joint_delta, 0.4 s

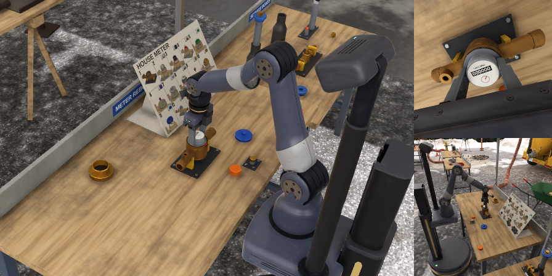R joints 14 31 91 -1 57 -9, 480 -104 107, 0 -1 -100, -8 -100 1, 50. Torso joints 506. Base. Camera -198 1167 1314, 34 -68 -64, -87 -49 6

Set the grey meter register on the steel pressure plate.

R501502498500500498513 B500500500
